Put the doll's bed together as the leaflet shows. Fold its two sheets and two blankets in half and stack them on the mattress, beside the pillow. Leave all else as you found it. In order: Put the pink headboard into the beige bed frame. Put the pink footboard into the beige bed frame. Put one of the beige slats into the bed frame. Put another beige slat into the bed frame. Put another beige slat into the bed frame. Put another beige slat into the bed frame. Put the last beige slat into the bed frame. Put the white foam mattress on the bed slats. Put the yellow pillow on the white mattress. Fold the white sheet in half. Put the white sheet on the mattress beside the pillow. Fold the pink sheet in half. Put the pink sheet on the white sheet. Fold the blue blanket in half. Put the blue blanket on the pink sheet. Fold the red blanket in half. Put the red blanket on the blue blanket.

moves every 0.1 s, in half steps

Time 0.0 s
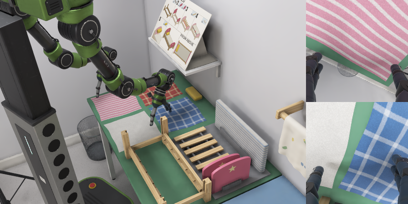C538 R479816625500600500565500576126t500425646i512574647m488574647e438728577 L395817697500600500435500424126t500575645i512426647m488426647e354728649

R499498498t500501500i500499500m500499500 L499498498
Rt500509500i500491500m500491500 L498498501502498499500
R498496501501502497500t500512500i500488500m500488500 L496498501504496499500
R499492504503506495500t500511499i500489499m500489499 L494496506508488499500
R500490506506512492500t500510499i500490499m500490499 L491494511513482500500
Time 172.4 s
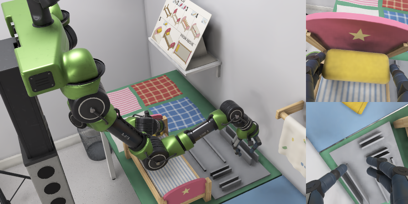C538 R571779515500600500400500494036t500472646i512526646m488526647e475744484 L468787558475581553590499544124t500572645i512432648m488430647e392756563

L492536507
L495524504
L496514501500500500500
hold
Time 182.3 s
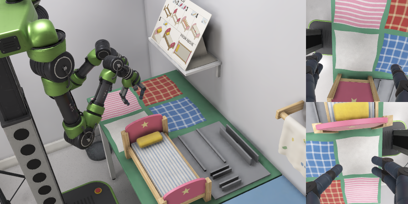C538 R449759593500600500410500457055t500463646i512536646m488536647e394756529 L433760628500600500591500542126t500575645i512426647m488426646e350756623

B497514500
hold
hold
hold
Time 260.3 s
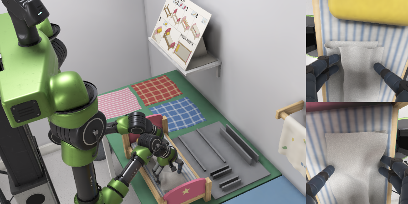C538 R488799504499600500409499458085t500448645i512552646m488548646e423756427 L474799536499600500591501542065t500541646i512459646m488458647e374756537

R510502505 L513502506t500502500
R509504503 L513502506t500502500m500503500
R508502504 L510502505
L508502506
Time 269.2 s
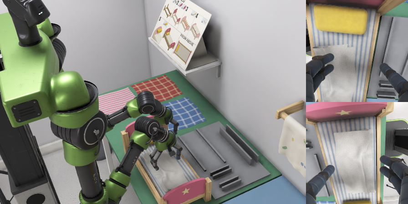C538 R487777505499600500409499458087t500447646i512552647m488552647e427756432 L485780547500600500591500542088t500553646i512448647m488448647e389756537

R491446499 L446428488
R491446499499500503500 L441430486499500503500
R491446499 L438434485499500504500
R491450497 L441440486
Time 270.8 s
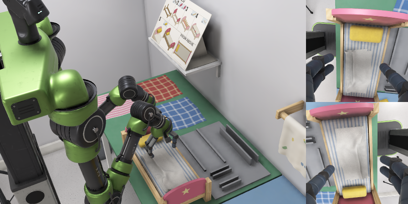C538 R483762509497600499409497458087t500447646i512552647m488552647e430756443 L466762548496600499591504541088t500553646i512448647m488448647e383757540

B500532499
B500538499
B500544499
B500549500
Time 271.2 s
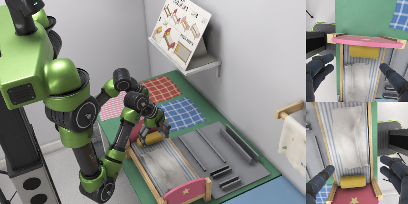C538 R476762525497600499409497458087t500447646i512552647m488552647e423756458 L459762564497600499591504541088t500553646i512448647m488448647e376757555

B500554500
B500558499
B500562499
B500565499
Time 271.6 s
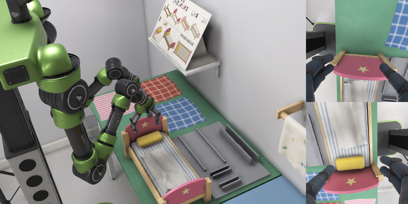C538 R465762548497600499409497458087t500447646i512552647m488552647e412756481 L448762588497600499591504541088t500553646i512448647m488448647e365757578

B500567499
B499569499
B499570499
B500570499
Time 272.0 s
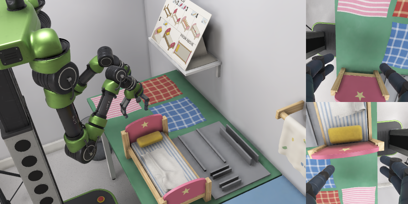C538 R451762576497600499409497459087t500447646i512552647m488552647e399756508 L435762615497600499591504541088t500553646i512448647m488448647e353757605

B500568499
B500567499
B500565499
B500562499
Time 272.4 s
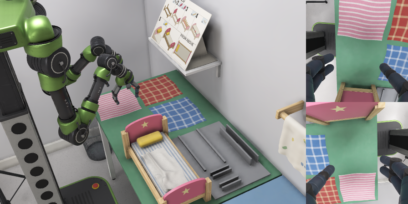C538 R439762602497600499409497459087t500447646i512552647m488552647e387756535 L423762642497600499591504540088t500553646i512448647m488448647e340757632

B500558500
B500553500
B500548499
B500543499
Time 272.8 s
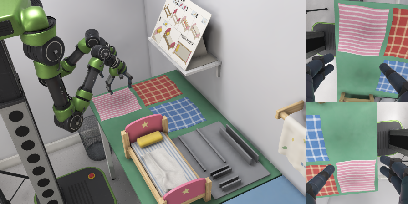C538 R430762623497600499409497459087t500447646i512552647m488552647e377756556 L413762662497600499591504540088t500553646i512448647m488448647e331757653

B500537499
B500530500
B500524500
B500517500
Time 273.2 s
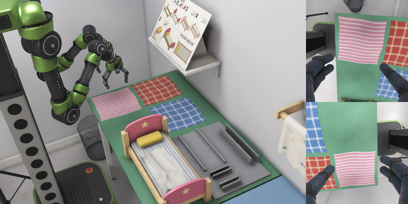C538 R425762634497600499409497459087t500447646i512552647m488552647e371756569 L408762674497600499591504540088t500553646i512448647m488448647e325757666

B500510500
hold
hold
hold
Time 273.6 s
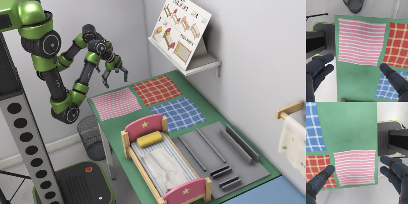C538 R424762635497600499409497459087t500447646i512552647m488552647e370756571 L408762675497600499591504540088t500553646i512448647m488448647e324757668

hold
hold
hold
R495508504 L495508504
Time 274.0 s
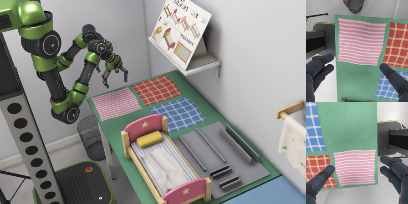C538 R424762635497600499409497459087t500447646i512552647m488552647e370756571 L408762675497600499591504540088t500553646i512448647m488448647e324757668

R492518507 L492518507
R485540513 L485540513500498500500
R482558521500498500500 L480560521
R474580530 L476580531
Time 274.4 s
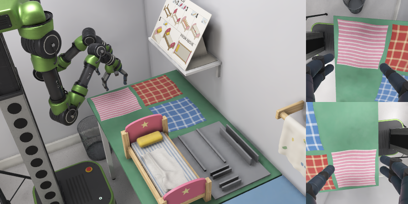C538 R422769638497600499409497459087t500447646i512552647m488552647e368757569 L406769677496600499591504541088t500553646i512448647m488448647e319756668

R471594535500498500500 L472594537499498498500
R472602537500498500500 L472602537
R474604536 L471606535
R475608533 L475606533
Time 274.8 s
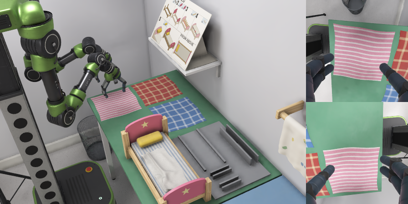C538 R418786644497600498409496458087t500447646i512552647m488552647e366756565 L402787684497600498591504542088t500553646i512448647m488448647e307755666

R476608531 L477608533
R482610527 L480608530
R483608525 L483608525502498499500
R487604519 L485604518
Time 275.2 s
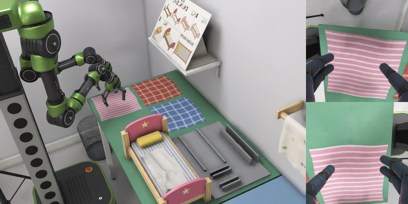C538 R415805649497600498409496458087t500447646i512552647m488552647e366756564 L399805689497600498591504542088t500553646i512448647m488448647e301754664

R490598514 L490598514
R492584509 L490584509
R496568506 L494568506
R495548504 L495548504
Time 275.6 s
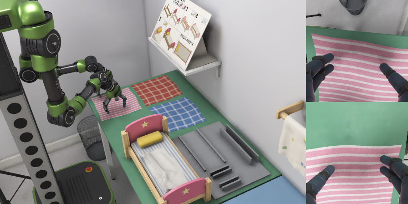C538 R414819651497600498409496458087t500447646i512552647m488552647e367756565 L398819691497600498590504542088t500553646i512448647m488448647e300754663

R496532501 L498532501
L498516501
hold
hold
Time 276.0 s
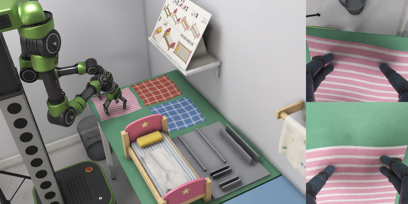C538 R414822651497600498409496458087t500447646i512552647m488552647e367756565 L397822691497600499590503542088t500553646i512448647m488448647e300754663

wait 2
L499500498
hold
R501500497
L499498496
hold
L499498498
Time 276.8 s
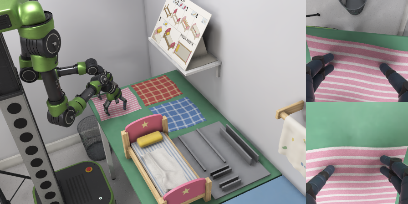C538 R414822651497600498409496458087t500447646i512552647m488552647e367756565 L397822691497600499590503542088t500553646i512448647m488448647e300754663

R498498501
hold
R498500501 L499500498
R499504498 L499504498
R499506498 L497506499
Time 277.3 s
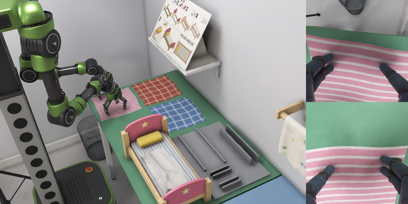C538 R414822651497600498409496458087t500447646i512552647m488552647e367756565 L398822691497600499590503542088t500553646i512448647m488448647e300754663

R499506498 L497508499
R497506499 L497508499
R497506499
Rt500499499 L497506499
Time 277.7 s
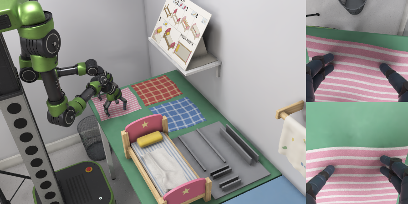C538 R414823651497600499409497458087t500447646i512552647m488552647e367756565 L398823691498600499590503543088t500553646i512448647m488448647e300754663

hold
L499504498
hold
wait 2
Rt500510501i500492500m500492500 Lt500492500i500508500m500508500
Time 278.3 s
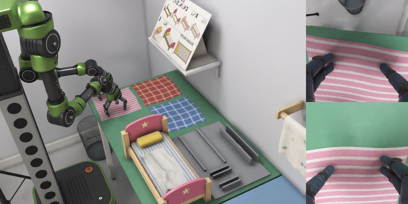C538 R414823651498600499409497458087t500447645i512552647m488552647e367756565 L398823691498600499590502543087t500553646i512448647m488448647e300754663

Rt500514501i500488500m500488500 Lt500488500i500511500m500512500
Ri500488500m500488500 Lt500488500i500511500m500512500
Rt500499500i500488500m500488500 L496502499t500501500i500512500m500512500
Rt500503500i500498500m500498500 Lt500498500i500501500m500501500
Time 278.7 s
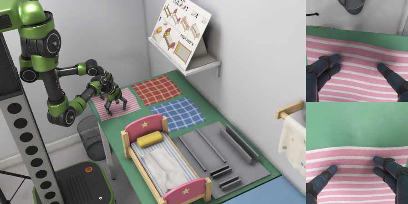C538 R414823651498600499409498458067t500453646i512537647m488537647e367756565 L398823691498600499590502543069t500548645i512462647m488462647e300754663

Rt500512499i500494499m500494499 Lt500490500i500504500m500504500
Rt500508500i500495500m500495500 Lt500496500i500504500m500504500
Ri500494500m500494500 Lt500489500m500505500
Rt500515498i500487498m500487498 Lt500494501i500501500m500501500
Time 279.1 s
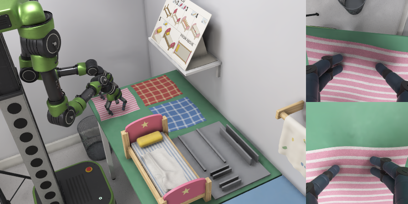C538 R414823651498600499409498458057t500458645i512532646m488532646e367756565 L398823691498600499591502542061t500543645i512465647m488466647e300754663

Rt500505500i500499500m500499500 Lt500487499i500508499m500508499
Rt500506500i500497500m500497500 L495504497t500501500i500503500m500502500
Rt500504501i500505501m500505501 Lt500490499i500508499m500507499
Lt500497500i500502500m500501500
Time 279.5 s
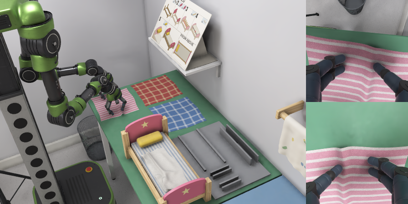C538 R414823651498600499409498458049t500463645i512529646m488529646e367756565 L398823691498600499591502542050t500538645i512471646m488471646e300754663

Rt500505501 Lt500488499i500507499m500507499
Rt500506500 Lt500499500i500500501m500499500
Rt500506500 Lt500496500i500495500m500496500
Rt500506500 Lt500497501m500495501
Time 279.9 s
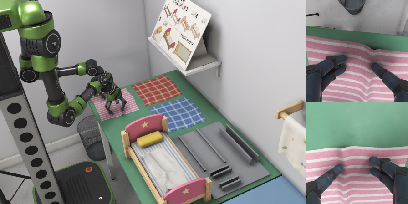C538 R414823651498600499409498458050t500465646i512531646m488531646e367756565 L398823691498600499590502542047t500535645i512471647m488470646e300754663

Rt500507499 Li500496500
hold
Lt500496500
Rt500505500
Rt500505500 Lt500496500
Rt500502500i500496500m500496500 Lt500494500i500504500m500504500
Rt500501500i500495500m500495500 Lt500499500i500505500m500505500
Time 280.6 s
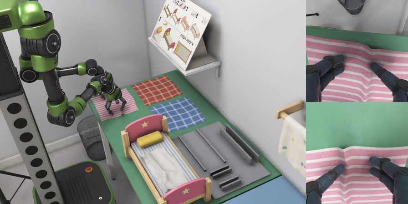C538 R414823651498600499409498458046t500467646i512531646m488531646e367756565 L398823691498600499590502543048t500534646i512469647m488469647e300754663

Rt500499500m500495500 Li500505500m500505500
Ri500495500m500495500 Li500505500m500505500
Ri500496500m500495500 Li500505500m500505500
Ri500496500m500495500 Lt500499500i500505500m500505500
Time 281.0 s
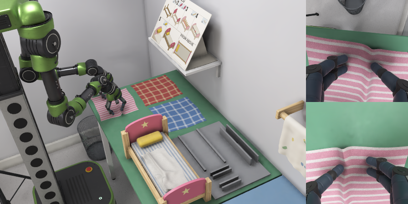C538 R414823651498600499409498458042t500466645i512525646m488524646e367756565 L398823691498600499590502542042t500535646i512475647m488476647e300754663

Ri500496500m500495500 Li500505500m500505500
Ri500496500m500495500 Li500505500m500505500
Ri500496500m500495500 Lt500499500i500505500m500505500
Ri500496500m500495500 Li500505500m500505500
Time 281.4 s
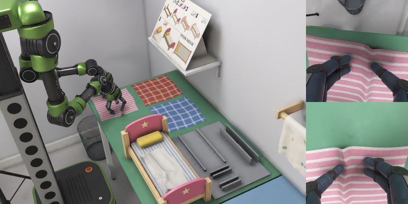C538 R414823651498600499409498458036t500466645i512520646m488519646e367756565 L398823691498600499590502542037t500535646i512481647m488481647e300754663

Ri500496500m500495500 Li500505500m500505500
Ri500496500m500495500 Li500505500m500505500
Ri500496500m500495500 Li500505500m500505500
Ri500496500m500495500 Lt500499500i500505500m500505500
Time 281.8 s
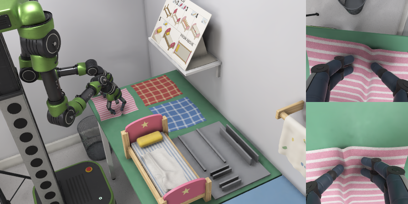C538 R414823651498600499409498458031t500466645i512516646m488513647e367756565 L398823691498600499590502542031t500535646i512487647m488487647e300754663

Ri500496500m500495500 Li500505500m500505500
Ri500496500m500495500 Li500505500m500506500
Ri500495500m500495500 Li500505500m500506500
Ri500495500m500495500 Li500505500m500506500
